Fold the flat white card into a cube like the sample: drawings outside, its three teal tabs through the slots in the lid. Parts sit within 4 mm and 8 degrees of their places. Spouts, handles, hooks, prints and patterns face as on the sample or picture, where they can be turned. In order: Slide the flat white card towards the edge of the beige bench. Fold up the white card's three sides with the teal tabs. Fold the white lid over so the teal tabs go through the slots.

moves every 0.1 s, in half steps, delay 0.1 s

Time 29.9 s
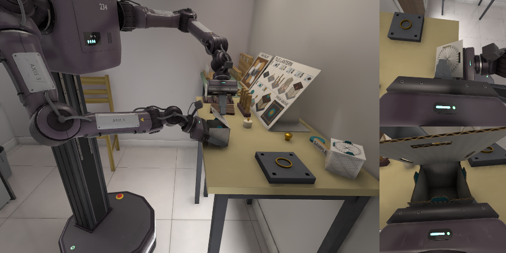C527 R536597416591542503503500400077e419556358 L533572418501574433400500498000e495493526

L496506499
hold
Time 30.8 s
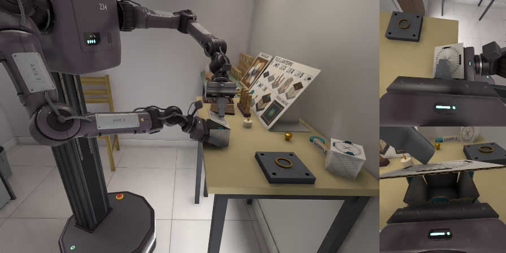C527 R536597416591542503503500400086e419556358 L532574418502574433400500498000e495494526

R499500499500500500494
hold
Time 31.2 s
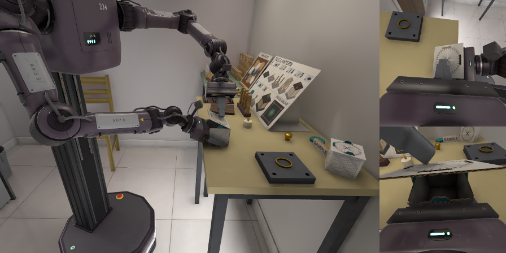C527 R536597416591542503503500400077e419556358 L533574418502574433400500498000e495495526

L494506500
L494506500
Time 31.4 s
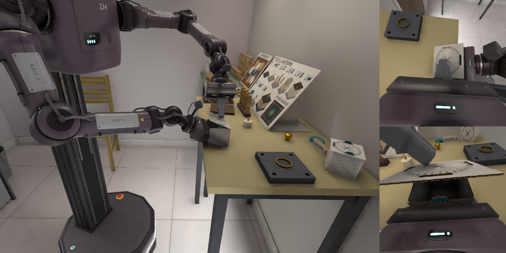C527 R536597416591542503503500400077e419556358 L532574418502575433400500498000e495494526

L496504499
L496504499
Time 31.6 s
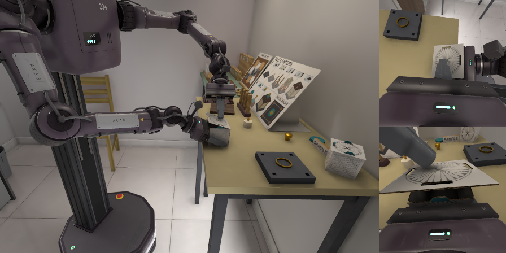C527 R536597416591542503503500400077e419556359 L532575418502575433400500498000e495495526

L496504499
hold
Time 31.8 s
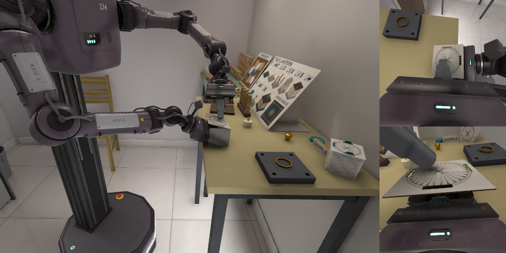C527 R536597416591542503503500400077e419556358 L532576418502575433400500498000e495495526

L496502499
hold
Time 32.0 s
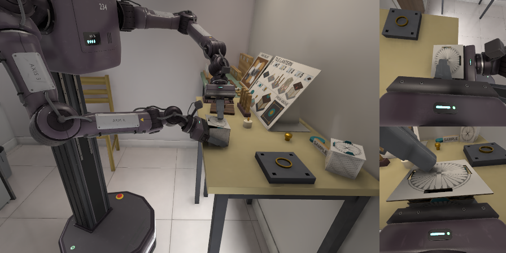C527 R536597416591542503503500400077e419556358 L532576418502575433400500498000e495495526

hold
hold
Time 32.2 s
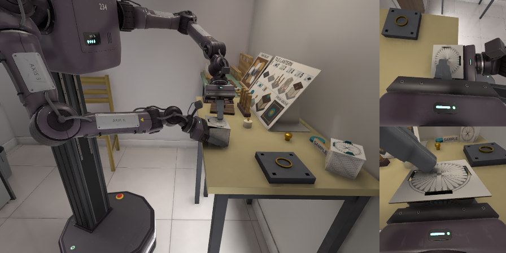C527 R536597416591542503503500400077e419556358 L532577418502575433400500498000e495495526

hold
L496500499
L496502499
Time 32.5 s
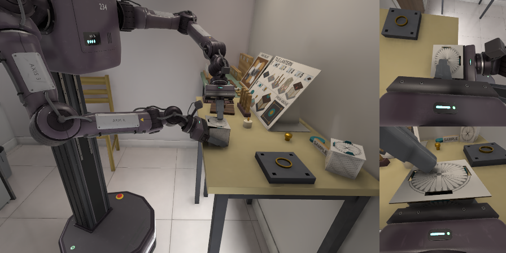C527 R536597416591542503503500400077e419556358 L532577418502575433400500498000e495495526

L496504499
L496506499
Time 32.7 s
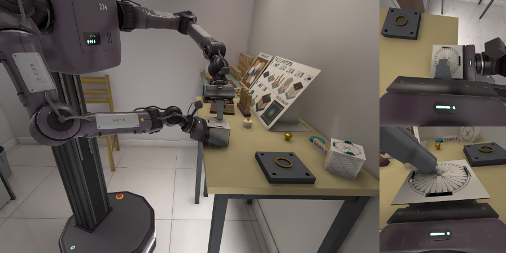C527 R536597416591542503503500400077e419556358 L531577418502575433400500498000e495496526

L496506499
L497506500
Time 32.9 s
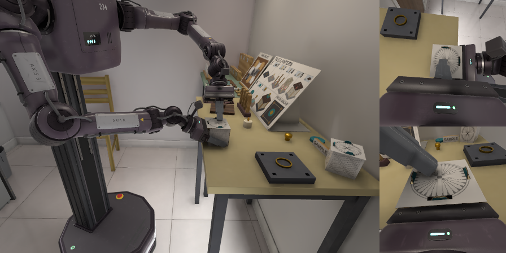C527 R536597416591542503503500400077e419556358 L531578418502575433400500498000e495496525

hold
L497504500
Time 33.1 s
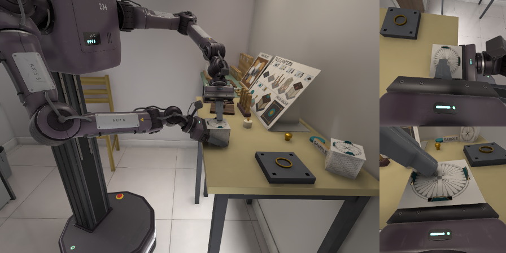C527 R536597416591542503503500400077e419556358 L531578418502574433400500498000e495496525

hold
L497498500
L497492500
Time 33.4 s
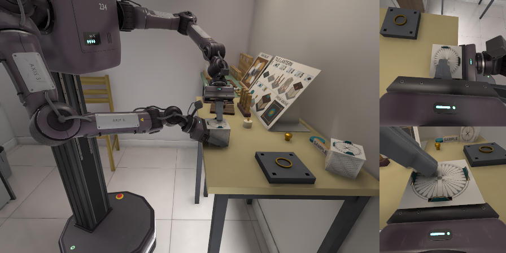C527 R536597416591542503503500400077e419556359 L531578418502574433400500498000e495496525

L497490500
L499490499
